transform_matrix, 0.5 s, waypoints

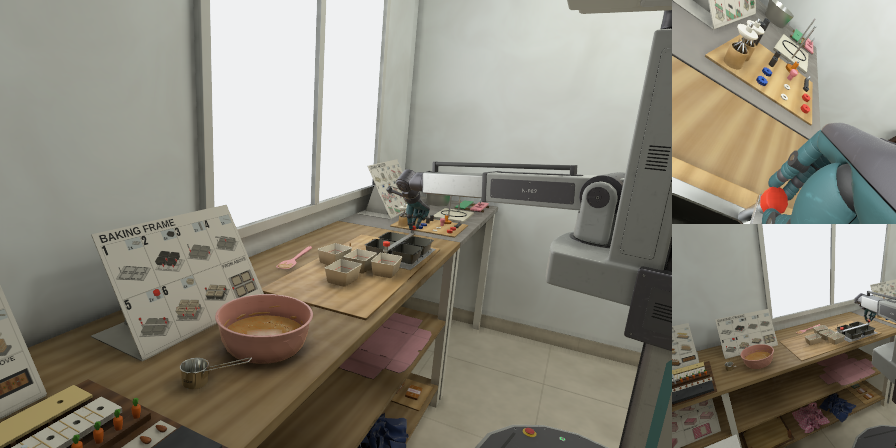R 771 -181 95, 2 1 -100, 3 -100 -1, 16, tips 15 29 122, 24 60 122, 6 60 123, -8 28 64, -17 31 56. Base. Camera -222 1418 570, 64 -72 -25, -74 -67 4
matrix: 0.999 0.034 0.015 0.771 0.034 -0.999 0.008 -0.181 0.015 -0.007 -1.000 0.095; gripper: 0.016; thumb: 0.015 0.029 0.122; index: 0.024 0.060 0.122; middle: 0.006 0.060 0.123; ring: -0.008 0.028 0.064; little: -0.017 0.031 0.056
base: 0.000 0.000 0.000

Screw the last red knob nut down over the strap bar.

matrix: 0.765 -0.644 0.003 0.769 -0.644 -0.765 0.005 -0.180 -0.001 -0.005 -1.000 0.095; gripper: 0.002; thumb: 0.017 0.048 0.115; index: 0.022 0.050 0.120; middle: 0.006 0.051 0.119; ring: -0.008 0.028 0.063; little: -0.016 0.030 0.058
